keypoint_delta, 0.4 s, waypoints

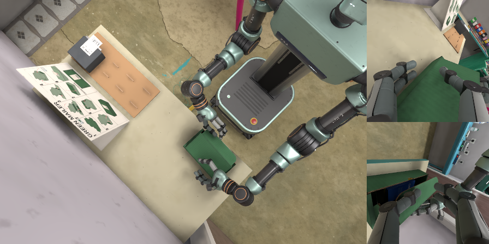R 153 1334 116, 49 49 -73, 59 -80 -14, 26, tips 0 -22 146, 12 20 146, -12 21 147. L 77 1384 -25, -69 55 46, 13 -54 83, 45, tips 0 32 146, 12 -31 147, -12 -30 147. Base. Camera 2337, 0 99 13, 100 0 0

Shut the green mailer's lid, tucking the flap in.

R500500499497504502502497500t500499500i500499501m500500500 L458513555500495502501502496t500500500i500500500m500499500 B500500500
